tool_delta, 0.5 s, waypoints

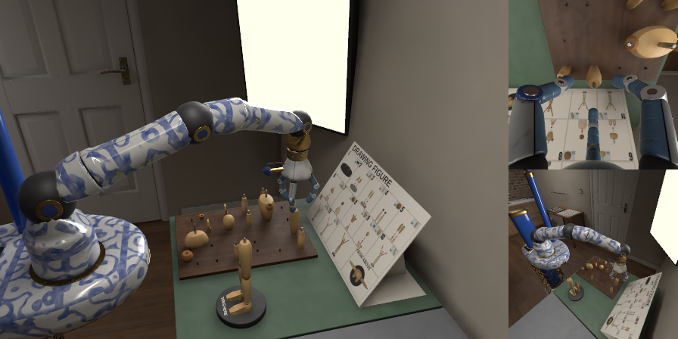R 113 688 1029, 0 100 0, 30 0 95, 66, tips 0 -41 147, 35 20 147, -36 21 147. Base. Camera 828, -1 49 87, 100 2 0

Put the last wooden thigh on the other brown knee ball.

R502500542500500500482t500510500i491495500m508496500 B500500500
